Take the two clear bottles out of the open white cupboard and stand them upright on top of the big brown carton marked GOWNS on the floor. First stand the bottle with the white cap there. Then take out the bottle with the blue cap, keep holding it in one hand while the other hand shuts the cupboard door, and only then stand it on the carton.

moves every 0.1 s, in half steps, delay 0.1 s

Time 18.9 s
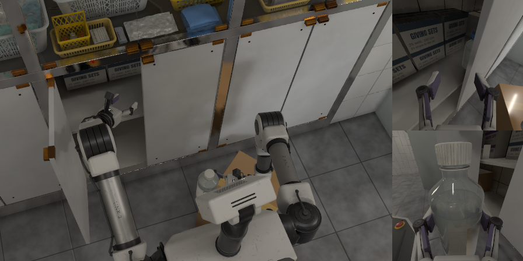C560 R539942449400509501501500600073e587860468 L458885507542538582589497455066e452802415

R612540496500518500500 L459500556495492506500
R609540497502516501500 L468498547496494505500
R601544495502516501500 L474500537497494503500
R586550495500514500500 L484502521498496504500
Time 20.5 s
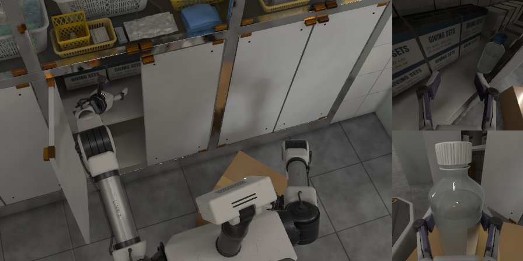C560 R574968449402508520520500598073e614889458 L449885520536544582592500460066e450810418

hold
hold
L501498498
hold
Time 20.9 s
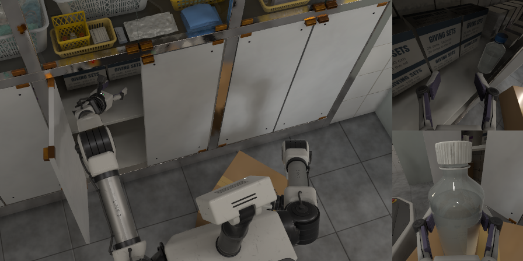C560 R574968448402508520520500598073e614889458 L448885521536544582592499460066e450811418

hold
R498502499
R498504499
hold
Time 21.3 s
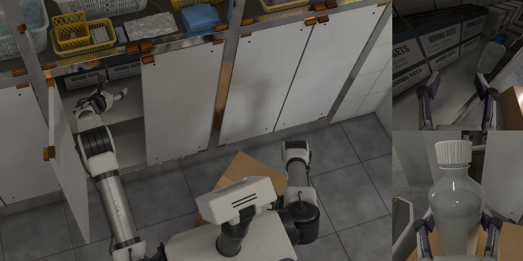C560 R574968448402508520520500598073e614889458 L449885521536544582592500460066e450811418

hold
hold
R498502499500500500523
hold
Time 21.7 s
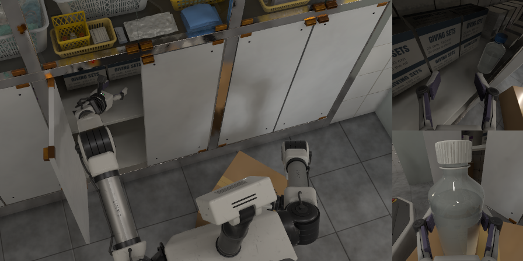C560 R574969448402508520520500598073e614889457 L449885521536544582592499460066e450811418

R498502499
hold
hold
L499498497
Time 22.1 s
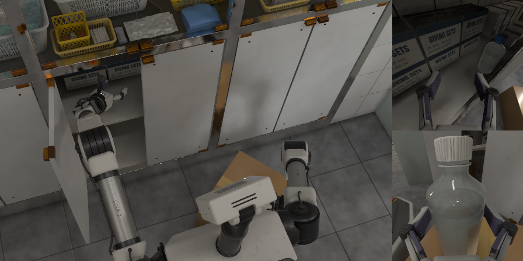C560 R573969448402508520520500598096e614890457 L449885521536544582592500460066e450811418

R505498498
R518496495
R536492492
R553486489
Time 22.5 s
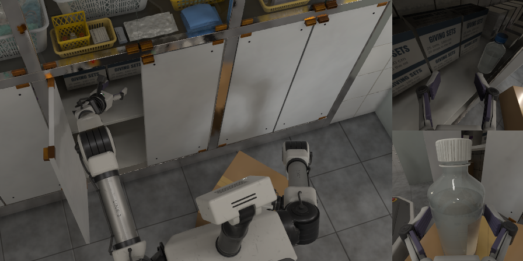C560 R576969448402508520520500598096e615890457 L448885521536544582592499460066e450811418

R561482486
R559478485
R551480488
R542482490
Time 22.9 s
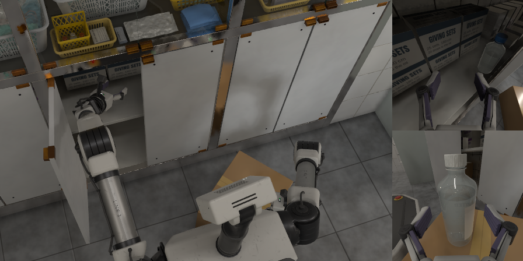C560 R587966446402508520520500598096e625887456 L449885521536544582592500460066e450811418

R527486493
R512492497
hold
hold
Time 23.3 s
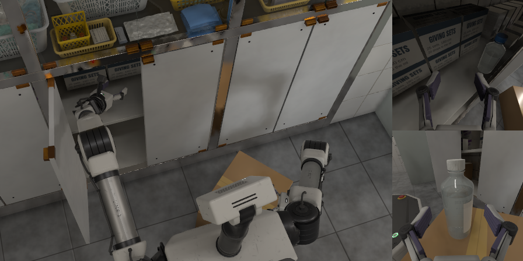C560 R592964445402508520520500598096e630885455 L448885521536544582592500460066e450811418

hold
hold
hold
R499496497
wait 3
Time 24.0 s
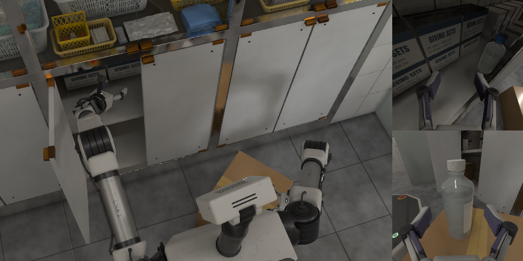C560 R592963445402508520520500598096e630885455 L449885521536544582592500460066e450811418

L506492501499500493460
L514484504499500484460
L523474508499498478460
L528468511500498471460
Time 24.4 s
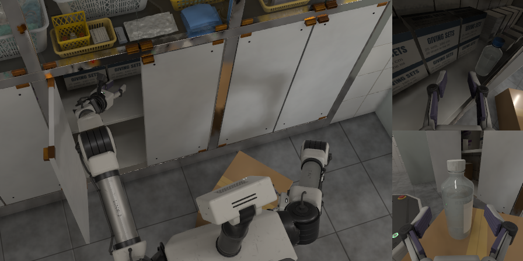C560 R592963445402508520520500598096e630885455 L450883522539542582592493460029e450811419

L534460513500498467479
L535458514498498462500
L535456516498498462500
L533456515499498460500
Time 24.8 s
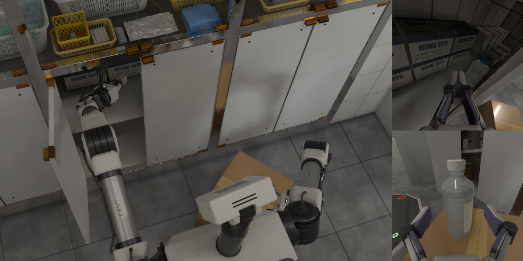C560 R592963445402508520520500598096e630885455 L457876525546533582588472462000e452811419

L531458514500500462500
L526460514498500466500
L525462513499500469500
L524464511498500471500
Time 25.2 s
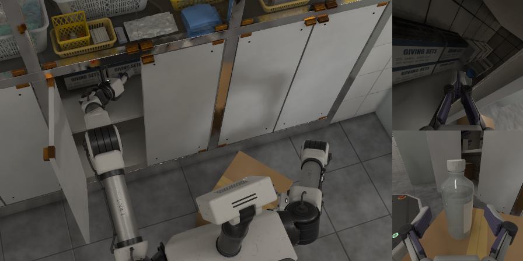C560 R592963445402508520520500598096e630885455 L463868528552523582579451463000e455812420

L522468510497500472500
L520468509499500473500
L519468511500500476500
L517470510501500478500
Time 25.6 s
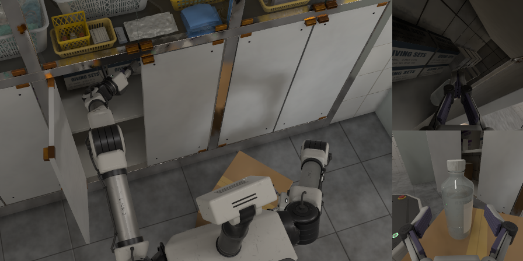C560 R592963445402508520520500598096e630885455 L467862531556514582569437464000e457813421

L522478501499500482500
L526492487498500486500
L529496476
L528496469
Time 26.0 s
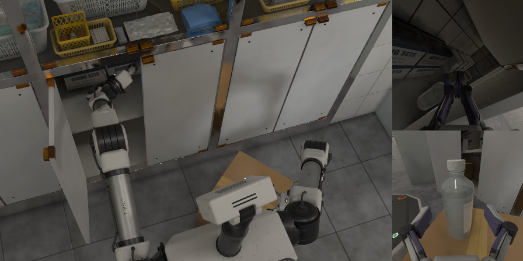C560 R592963445402508520520500598096e630885455 L472859531557508582561429465000e459812422

L525494459501502503500
L527496451498506504500
L532496444497514503500
L541494435496520505500
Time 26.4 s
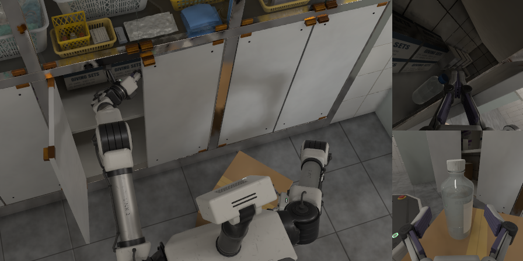C560 R592963445402508520520500598096e630885455 L477858523558509581561429464000e462805420

L546492429493526506500
L549494421492530507500
L552492420492534507500
L549492426492534507500
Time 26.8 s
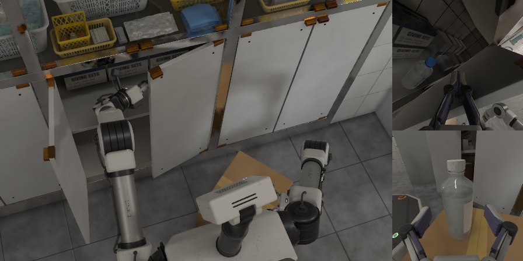C560 R592963445402508520520500598096e630885455 L486858509570515570557430457000e465797416

L544492441494532508500
L539494452495530506500
L536496459495526506500
L534496465496522505500
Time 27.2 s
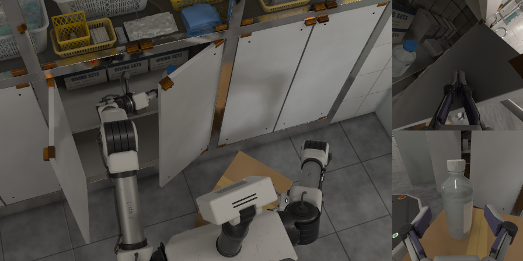C560 R592963445402508520520500598096e630885455 L495856499582521554551431449000e467792413

L534494469498518505500
L532494473498514504500
L529496476498510504500
L527498479499508502500
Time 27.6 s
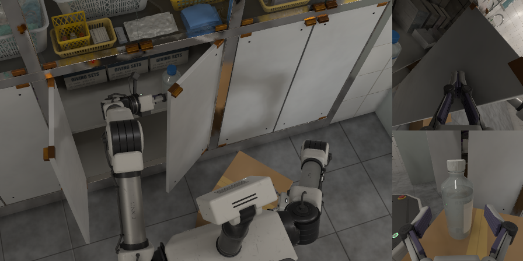C560 R592963445402508520520500598096e630885455 L501856493586525544548431446000e471790412

L523498484
L517498486
L510498492
hold
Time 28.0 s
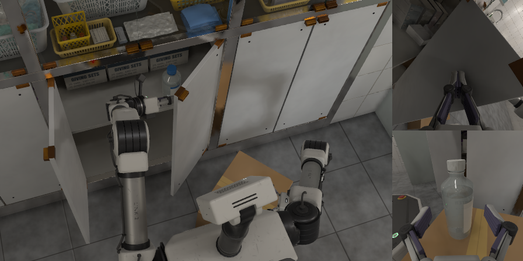C560 R592963445402508520520500598096e630885455 L506856490587526542547431445000e475788412

hold
hold
hold
L481498507
L465500519
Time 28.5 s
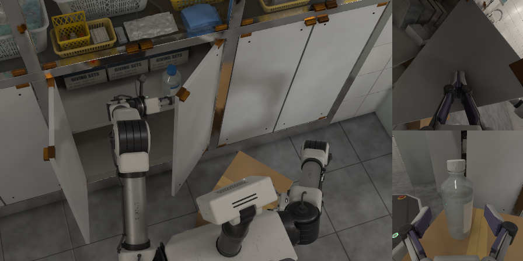C560 R592963445402508520520500598096e630885455 L506856490587526542547431444000e476788412

L445506539504498502500
L441514552508494506540
L451530564518488513540
L468544571527484519540
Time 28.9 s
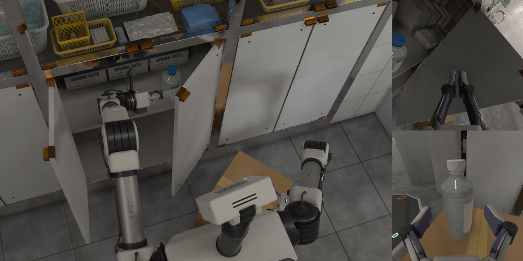C560 R592963445402508520520500598096e630885455 L496858499586526544549434443014e468793414

L486552570530482520540
L498554567529480522500
L502552563529480522500
L505548557528480521500
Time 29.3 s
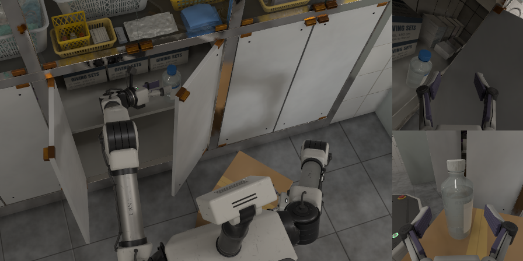C560 R592963445402508520520500598096e630885455 L493868513576528558564453439065e467803420

L505544553526482521500
L507542547524484520500
L507538543521486516500
L505532537519486515500
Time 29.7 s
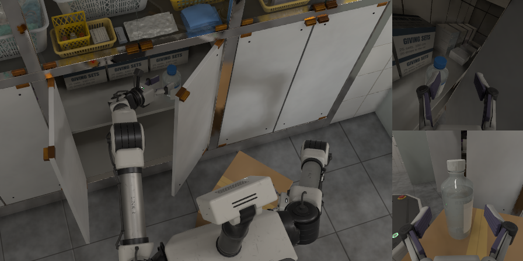C560 R592963445402508520520500598096e630885455 L494877523566527570575473440065e471812424

L504524530515488511500
L503516521511492509500
L504510511506496505500
hold
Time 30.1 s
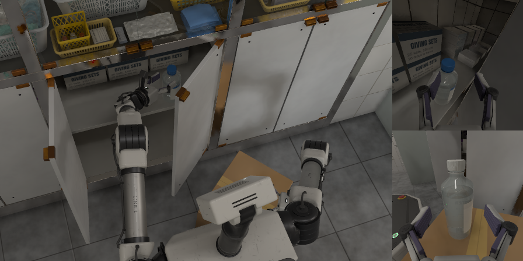C560 R592963445402508520520500598096e630885455 L495882529560525576580484442065e473819426

hold
hold
L500506509505496504500
L502514521510492507500
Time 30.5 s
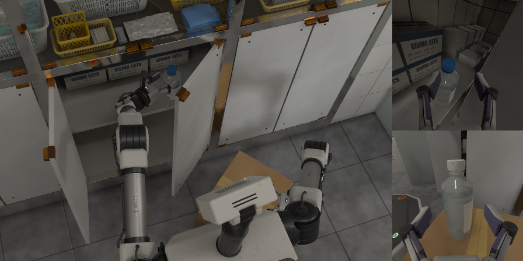C560 R592963445402508520520500598096e630885455 L495882529559524577581485443065e474819427

L506524536515490511500
L510526546517490512500
L514524550513492510500
L517516550507494508500
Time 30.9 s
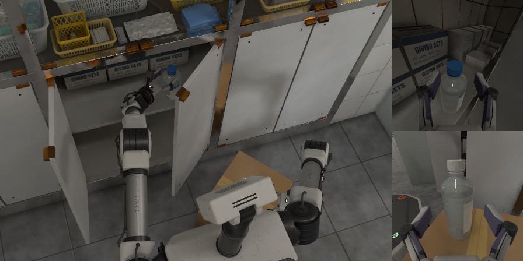C560 R592963445402508520520500598096e630885455 L497887537553521582584496447065e475827429

L518506543505496504500
L518502537
L516500527
L511498518
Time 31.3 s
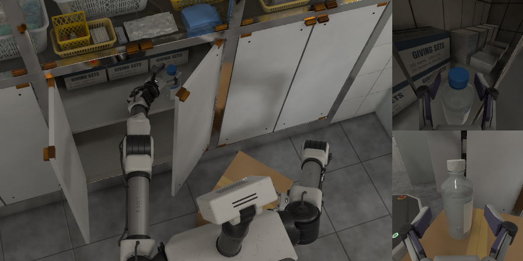C560 R592963445402508520520500598096e630885455 L500889546551521584585500448065e477840430

L508496510
L506496507
hold
hold
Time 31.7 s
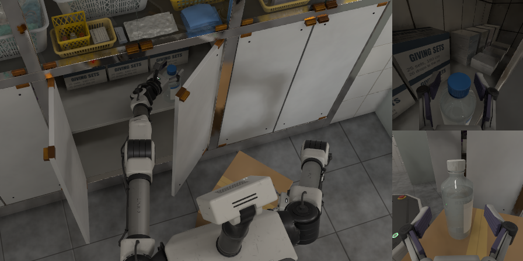C560 R592963445402508520520500598096e630885455 L502889549551521584586500448065e478847430

hold
hold
L500496496500500500460
L500496496500500500460
L498498495500500500460
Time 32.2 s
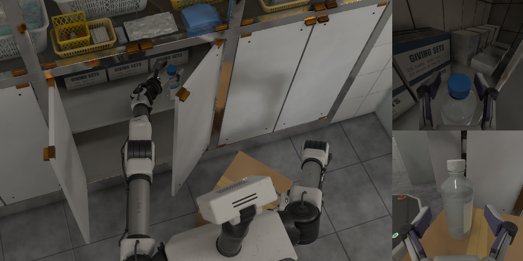C560 R592963445402508520520500598096e630885455 L502889549551521584586500448060e478848430

L499498493502500501460
L499498493502500501490
L500500496500500500490
L500498496500500500490
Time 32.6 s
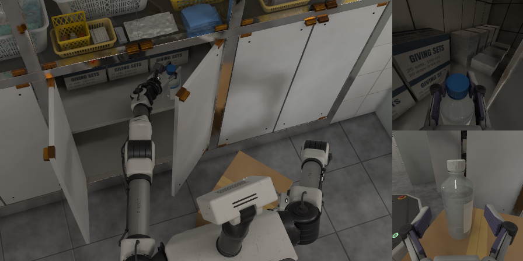C560 R592963445402508520520500598096e630885455 L502889549551520584586500448035e478848430

L498494495
L498486495
L500478496
L500470496
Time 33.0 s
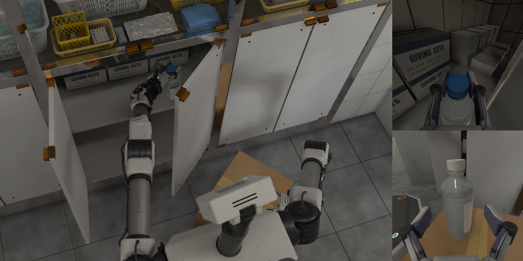C560 R592964445402508520520500598096e630885455 L502888549551521584586500448035e478847430

L501472494
L498476495
hold
hold
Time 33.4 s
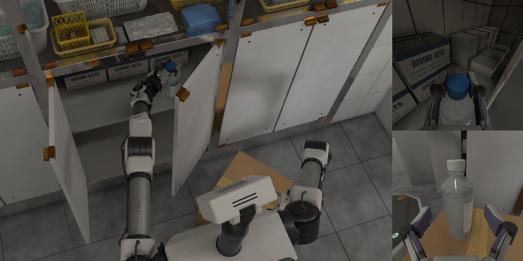C560 R592963445402508520520500598096e630885455 L502884549551520584586500448035e478843430

L501496494
hold
hold
hold
